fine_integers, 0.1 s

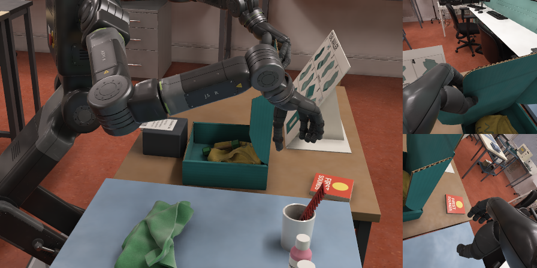R 355 -609 967, 6 -1 -100, 96 28 5, 61, tips 15 9 124, 21 85 126, 4 84 125, -12 85 122, -28 86 109. L 461 -311 1027, -29 -53 -80, -87 49 0, 0, tips 17 -38 124, 24 -50 126, 4 -51 123, -12 -50 120, -27 -49 109. Base. Camera -210 -1507 1468, 33 84 -43, 94 -35 3
35521,-60857,96708,18534,24709,332,6061,1507,898,12433,2071,8479,12559,373,8438,12491,-1220,8506,12151,-2773,8640,10930,46054,-31056,102743,12914,-21995,4334,0,1672,-3789,12447,2361,-5038,12576,437,-5055,12330,-1204,-4965,12027,-2717,-4938,10872,0,0,0

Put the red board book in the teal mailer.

35523,-60853,96700,18541,24711,331,7373,1507,-302,12433,2071,9879,12259,373,9238,12391,-1220,8806,12151,-2767,8658,10926,46043,-31051,102778,12899,-21994,4338,0,1672,-6089,11547,1919,-3547,11915,458,-4676,12137,-1104,-4665,11827,-2641,-4947,10874,16,13,3
